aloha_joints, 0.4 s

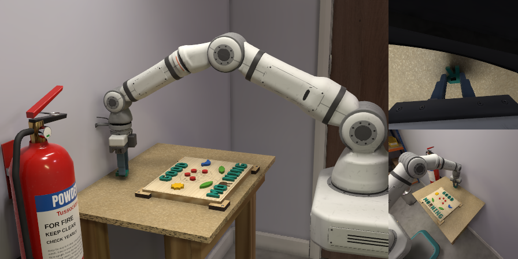R joints 1 57 62 0 61 -11, 759 -8 28, 0 0 -100, 19 -98 1, 27. Torso joints 502. Base. Camera 92 1282 579, 30 -91 -29, -95 -31 -3
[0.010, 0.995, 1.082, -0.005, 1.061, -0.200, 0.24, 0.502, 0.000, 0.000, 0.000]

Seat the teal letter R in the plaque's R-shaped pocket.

[0.004, 0.894, 1.281, -0.003, 0.968, -0.691, 0.00, 0.502, 0.000, 0.000, 0.000]
